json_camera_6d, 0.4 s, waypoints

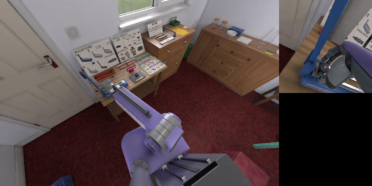R -333 -30 909, -11 56 82, -49 -75 44, 28, tips 14 25 121, 24 69 123, 6 68 122, -8 29 66, -17 31 57. Base. Camera 831, 0 -55 -84
{"arm": {"position": [-0.333, -0.030, 0.909], "rotation": [-0.865, 0.353, -0.357, -0.490, -0.751, 0.443], "gripper": 0.028, "thumb": [0.014, 0.025, 0.121], "index": [0.024, 0.069, 0.123], "middle": [0.006, 0.068, 0.122], "ring": [-0.008, 0.029, 0.066], "little": [-0.017, 0.031, 0.057]}, "base": [0.000, 0.000, 0.000]}

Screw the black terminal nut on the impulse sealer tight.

{"arm": {"position": [-0.333, -0.032, 0.909], "rotation": [-0.327, 0.722, -0.609, -0.941, -0.311, 0.136], "gripper": 0.024, "thumb": [0.015, 0.027, 0.122], "index": [0.024, 0.066, 0.123], "middle": [0.007, 0.067, 0.122], "ring": [-0.009, 0.032, 0.078], "little": [-0.018, 0.032, 0.070]}, "base": [0.000, 0.000, 0.000]}
